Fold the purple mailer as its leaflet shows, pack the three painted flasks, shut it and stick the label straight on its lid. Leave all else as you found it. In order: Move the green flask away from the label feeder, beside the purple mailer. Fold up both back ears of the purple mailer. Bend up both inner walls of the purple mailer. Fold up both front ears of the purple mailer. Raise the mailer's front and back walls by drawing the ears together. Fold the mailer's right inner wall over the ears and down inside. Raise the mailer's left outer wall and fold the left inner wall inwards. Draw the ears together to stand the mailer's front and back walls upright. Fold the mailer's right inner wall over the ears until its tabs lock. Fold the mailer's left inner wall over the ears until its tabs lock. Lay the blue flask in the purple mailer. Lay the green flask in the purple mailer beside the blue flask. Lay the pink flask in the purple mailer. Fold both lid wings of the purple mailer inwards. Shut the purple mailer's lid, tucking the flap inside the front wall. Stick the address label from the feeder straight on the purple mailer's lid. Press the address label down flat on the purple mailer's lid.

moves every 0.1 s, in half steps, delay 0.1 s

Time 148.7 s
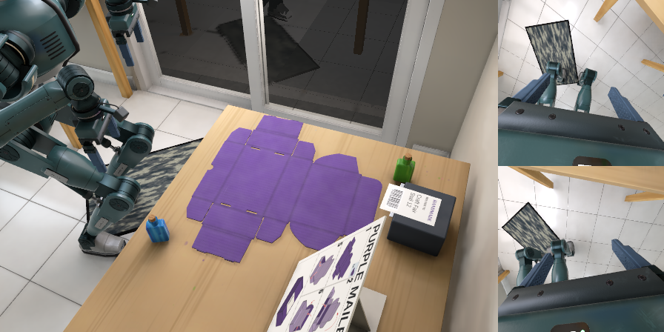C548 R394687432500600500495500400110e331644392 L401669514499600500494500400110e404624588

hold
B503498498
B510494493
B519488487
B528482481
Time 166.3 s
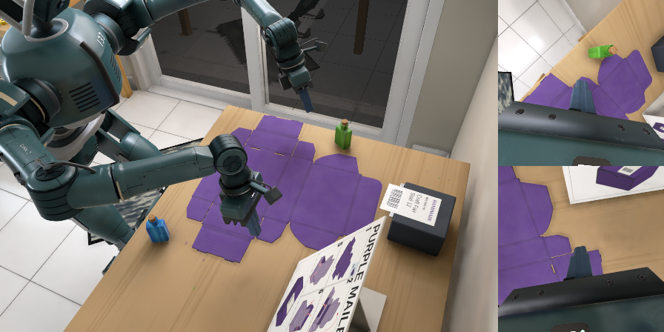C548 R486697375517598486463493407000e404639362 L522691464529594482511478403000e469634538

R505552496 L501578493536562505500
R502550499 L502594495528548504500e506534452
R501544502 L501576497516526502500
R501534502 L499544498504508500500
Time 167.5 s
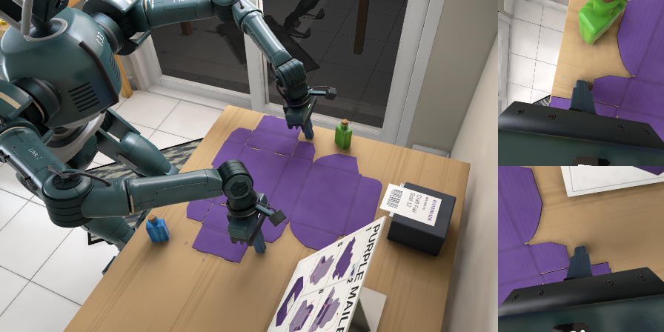C548 R487713374517597485462493408000e406646363 L523714462522597499462507408000e472642524

R512502530 L487504473
R508502519 L492504480
R503502507
hold
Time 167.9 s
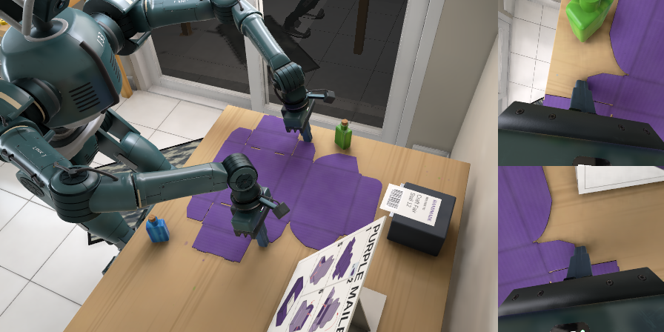C548 R489713378517598485463492408000e409646366 L521714460522598499463508408000e472642522

hold
R498502494 L493502483
R494500485 L489502474
R495498487 L490498476
R499492498 L494492485
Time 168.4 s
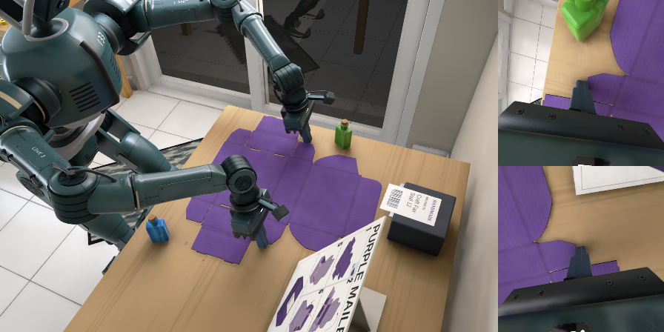C548 R488713377517598485462493408000e407646365 L521713458522598500463508408000e472642520

R503482507 L496482491
R505472511 L494474491
R505470513509498496500 L493470488491502504500
R505472513515498494500 L495472487485500506500
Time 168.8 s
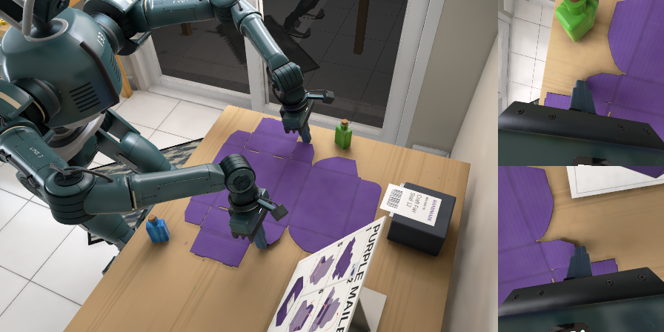C548 R488710376516598485462492408000e407644364 L520711457522598500463508408000e471641520

R498492501511500495500 L499490498487500505500
R492514486506500498500 L505512513
R493528483 L507528517
R497530493 L503532507
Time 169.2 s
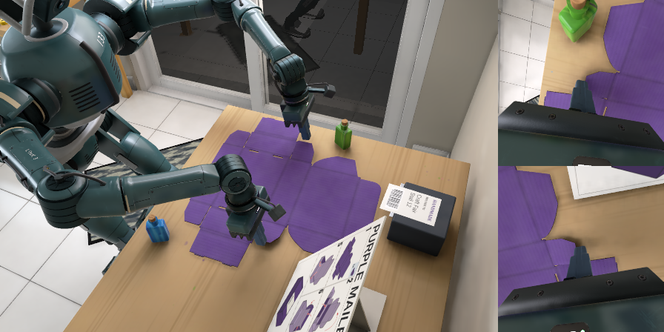C548 R488708376519598492463500407000e404645362 L520709457519598492462500407000e472641524

R502522506 L498522494
R506508515 L494506485
R505490513506500498500 L494490485494500502500
R505478513511500495500 L495480487489500505500
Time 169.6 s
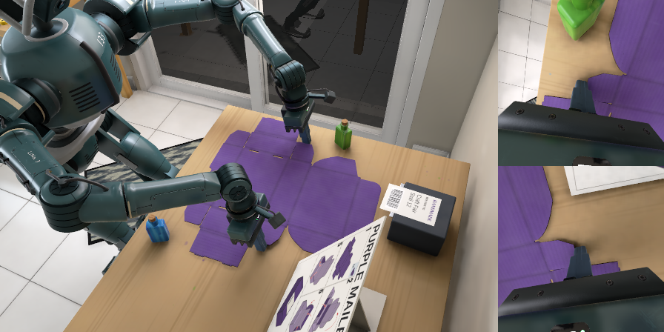C548 R488713376519598492463500407000e405647362 L520713457519598492462500407000e472643523

R507474517517500493500 L493474483483500507500
R508476520522500491500 L492474480478502509500
R510478524526498489500 L490476476474502511500
R511482528528498489500 L487480473472502511500
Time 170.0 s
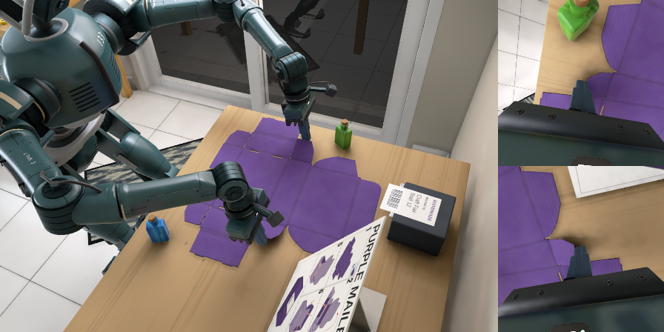C548 R488707377523597502462511408000e402646360 L520708455515597482463489408000e472643527

R513484531528500489500 L485484469472502511500
R514488535526500489500 L485488467474502511500
R513488531515500494500 L488488470485500506500
R514492533 L486492467
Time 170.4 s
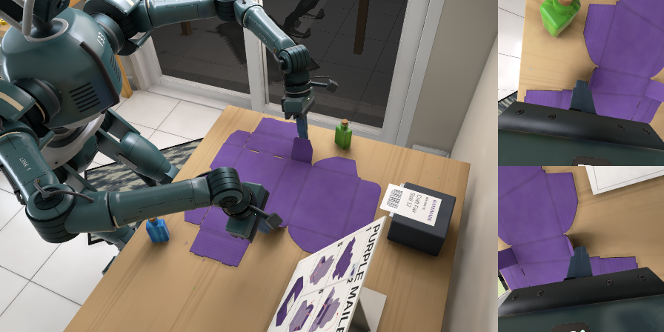C548 R491703383531593521464532412000e400649357 L517704449507593463464468412000e472646531

R516500539498500501500 L483502459502500499500
R517508543494500502500 L483508457507500497500
R517514543490500502500 L481514458509500496500
R515518537490500502500 L484518461509500496500
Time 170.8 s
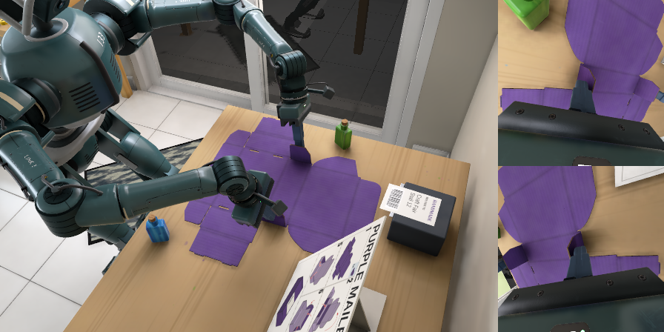C548 R494703391531593521464532412000e404649361 L514704441508593464464469412000e472645525

R514522529489500505500 L488524470511500495500
R511526521485500506500 L490526476513500495500
R506528515487500505500 L493528483513500495500
R504526509491500504500 L495526489509500496500
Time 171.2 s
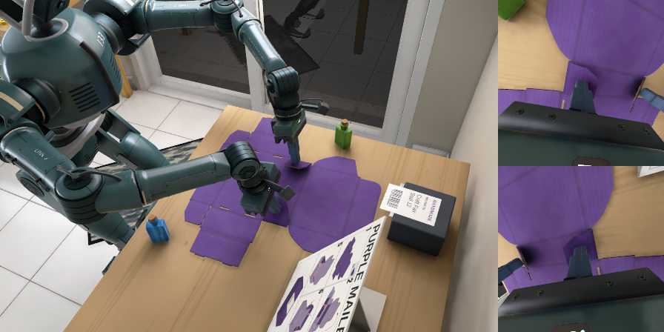C548 R497708398528595512463522410000e410649368 L511709434511595472463478410000e471646515

R502516506 L498518496
R501502502498500501500 L500502500
R501474502 L500476500500500500500
R493448503e494466491 L493448503e499464509
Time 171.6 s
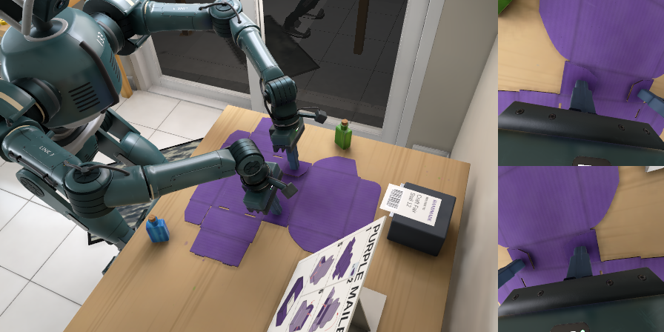C548 R497711399526596508463517409000e412649370 L510712433512596476463482409000e471646512

R456444509 L460444525502500499500
R417462512499500503500 L434460551504500500500
R407480484496500510500 L447478578510500504500
R415492446491500521500 L480492599520500507500
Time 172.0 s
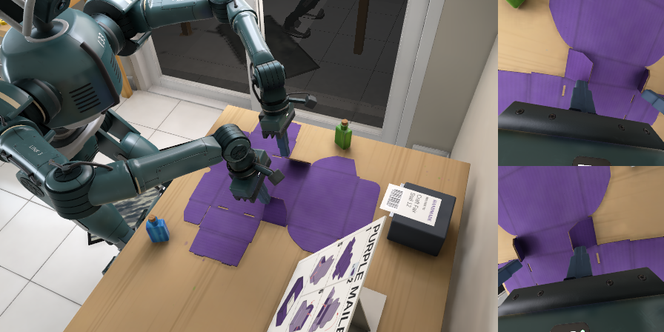C548 R488701401525596507463516409000e407642364 L502702438513597478463484409000e471638520

R428502419489500526500 L507504607525500509500
R435508405487498527500 L522508612528502510500
R441516403489498526500 L527514610527502508500
R442524405490500523500 L527522608525500507500e494498539
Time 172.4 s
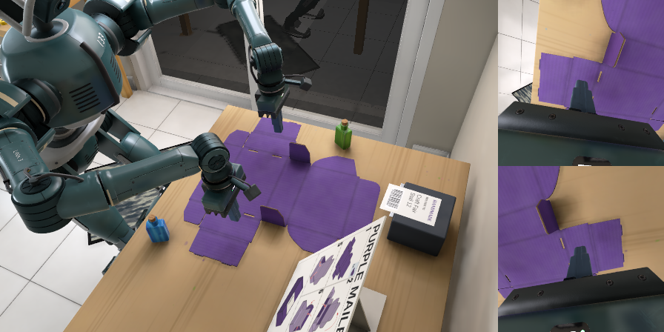C548 R472701386509600499462503407000e398640356 L502701461507600494463497407000e470636532

R439536415493500514500 L518536603515500505500
R442546426496500506500 L512546592507500501500
R463546457 L506546556
R489534489 L502534516
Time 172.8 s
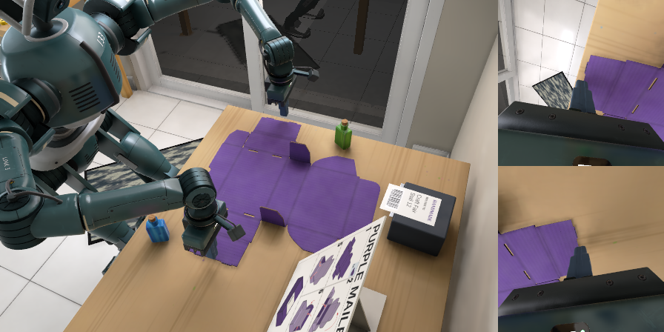C548 R459708367498600494463494407000e388642350 L506709483503600506462507408000e469638543

R502524506 L498524494
R507514512 L495514487
R508504519 L492504481
R511504526 L490504476
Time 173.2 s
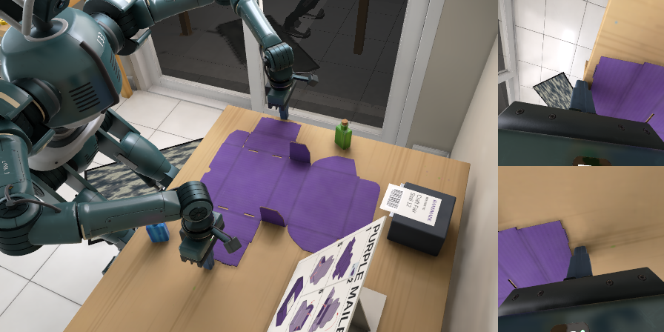C548 R458713366498600494462493408000e388644349 L505714484503600506462507408000e469640544

R508504520 L492504481
hold
hold
R503500507502498499500e503490503 L493498494
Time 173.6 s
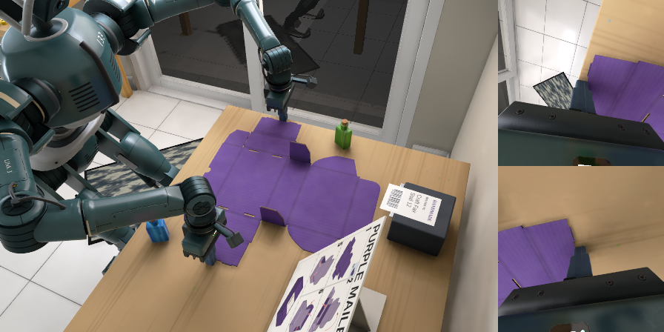C548 R459713368497600493462492408000e389644350 L505714482504600508463508408000e469640542

R502494506e501490502 L490492497e498490505
R503482507 L492482497e498488505
R504472509504500498500 L494470491496500502500e499488503
R506468515509500496500 L495468487491500504500e497490508
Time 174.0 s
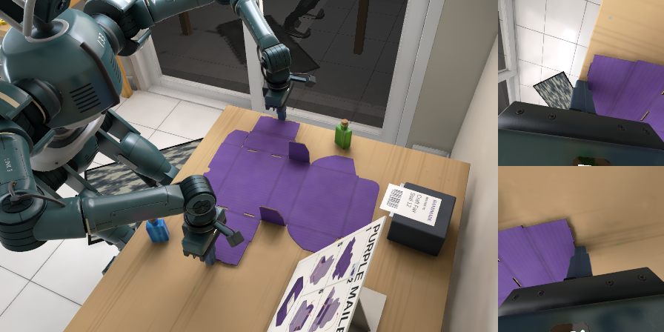C548 R459712368497600492463492407000e389643351 L504712483503600507463508408000e469639543

R508470519515500494500 L493468483485500506500
R508472520513500495500 L490472480487500505500
R508478519 L491480482
R499500498 L501500502
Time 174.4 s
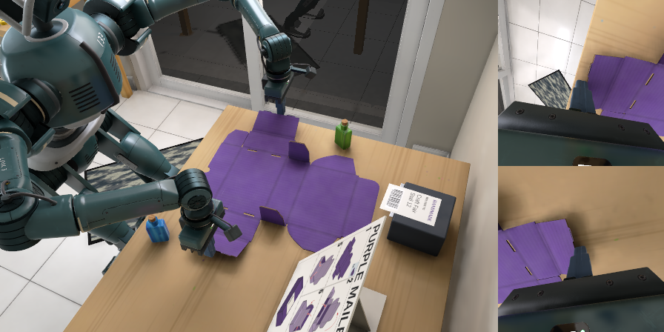C548 R459705370500600499463499407000e388641350 L503706481501600501463501407000e468637545

R491522478 L509522522
R491540478 L509540522
R495546489 L505546511
R502532506 L498532496
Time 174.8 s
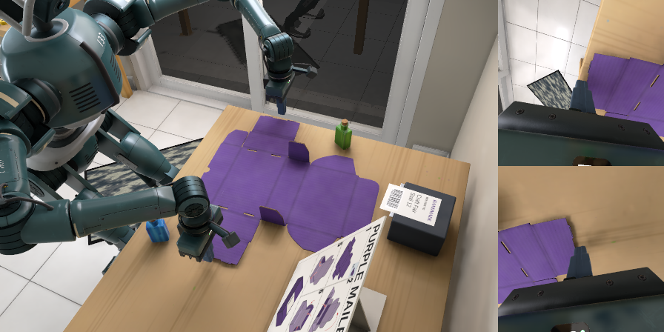C548 R458709367500600500463500407000e386643349 L504710484500600500463500407000e468639547

R506510515 L494512485
R506490515506500498500 L494490485494500502500
R505480513511500495500 L495478487489502505500
R507474517519498492500 L493472483483502507500
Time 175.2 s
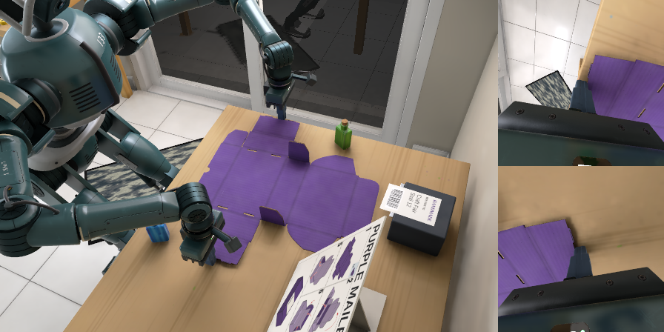C548 R459712368500600501463501407000e387645349 L503713483500600499463499407000e468641546

R508474520522498491500 L492474480478500509500
R511476526524500490500 L489476474474502511500
R512478530528500489500 L488478470472502511500
R514482535530500488500 L486482467472502511500
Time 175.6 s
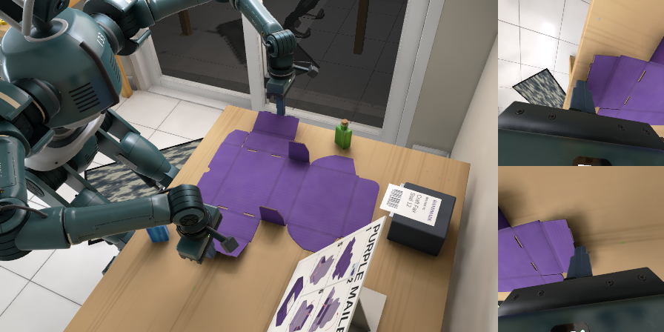C548 R460707370506599515463516408000e383645347 L503707480495599485464484408000e467641551

R515490537526500489500 L485488463475502512500
R515494537517500493500 L483494464484502509500
R513492531 L486492471e503492490
R502498504494500502500e510490504 L497498497504500498500
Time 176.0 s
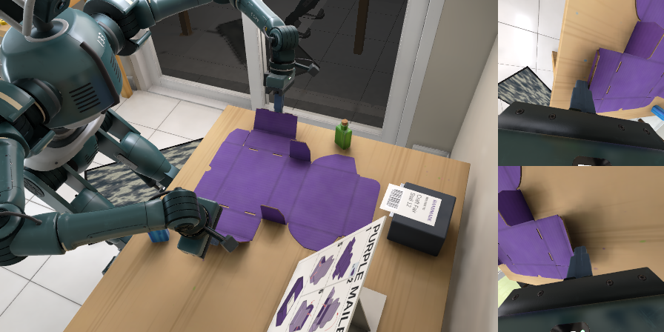C548 R462703377513594531465534412000e381647346 L500704474488594469465467412000e466643552

R489500472485500506500e503482501 L511500526515500494500
R482492456476500510500 L517494541524500490500
R475486460470500512500 L510484541530500488500
R456484498472500511500 L471482529530500488500
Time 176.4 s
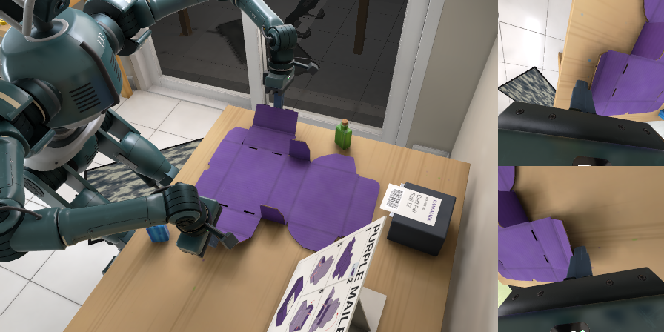C548 R461702373508597521464523410000e382644347 L501703478491597479464477410000e466639551

R434490540474500511500 L427490517526500489500
R426496558476500510500 L407498510523500488500
R432506562480500508500 L408508503522500491500
R462536561487500505500e521500509 L430536483513500495500
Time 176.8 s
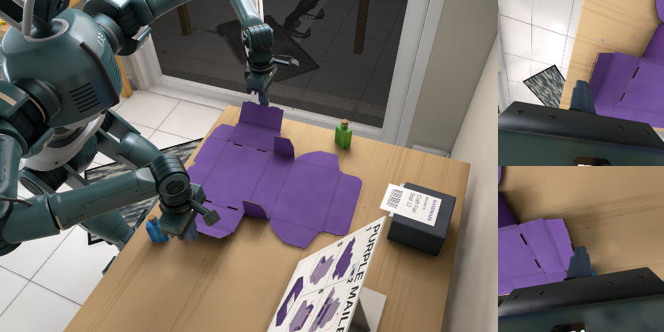C548 R448700378500600501463501407000e379639346 L489701482500600499463499407000e465634552

R488562557493500503500e542510518 L452562468506500500500
R502562538 L476562473503500501500
R504544516 L487558490
R506528510 L489562494
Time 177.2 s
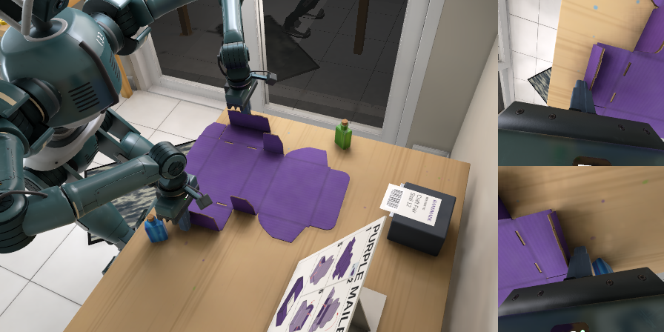C548 R443710389498600493463493407000e385641348 L478706477505600506463507407000e468634546

R508518514 L491560493
R510504520 L494518485
R512504523 L491514478
R510504520
